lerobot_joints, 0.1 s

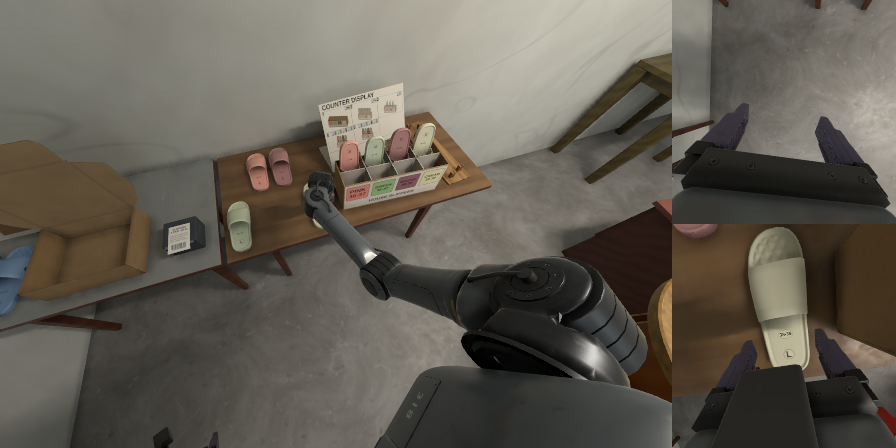R joints 28 1 11 69 47 -75 -27, 606 -401 834, 27 -16 -95, -51 -86 0, 84. L joints -29 7 0 133 31 -83 121, 326 328 867, 35 14 -93, -48 -82 -30, 94. Torso joints 470. Base. Head -49 60. Camera 204 -50 1586, 33 -37 -87, -75 -66 0
{"right_j1.pos": 28.1, "right_j2.pos": 0.5, "right_j3.pos": 10.6, "right_j4.pos": 69.0, "right_j5.pos": 46.5, "right_j6.pos": -75.1, "right_j7.pos": -26.7, "right_grip.pos": 90, "left_j1.pos": -29.0, "left_j2.pos": 6.9, "left_j3.pos": -0.2, "left_j4.pos": 133.0, "left_j5.pos": 30.7, "left_j6.pos": -83.0, "left_j7.pos": 120.8, "left_grip.pos": 100, "t1.pos": 469.9, "forward.pos": 0.0, "left.pos": 0.0, "turn_left.pos": 0.0, "pan.pos": -48.6, "tilt.pos": 60.2}

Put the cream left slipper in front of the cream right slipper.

{"right_j1.pos": 28.2, "right_j2.pos": 0.2, "right_j3.pos": 11.1, "right_j4.pos": 68.3, "right_j5.pos": 46.1, "right_j6.pos": -74.3, "right_j7.pos": -26.2, "right_grip.pos": 90, "left_j1.pos": -28.9, "left_j2.pos": 6.9, "left_j3.pos": -0.3, "left_j4.pos": 133.0, "left_j5.pos": 30.7, "left_j6.pos": -83.1, "left_j7.pos": 120.8, "left_grip.pos": 100, "t1.pos": 469.9, "forward.pos": 0.1, "left.pos": -0.1, "turn_left.pos": 0.0, "pan.pos": -48.5, "tilt.pos": 60.2}
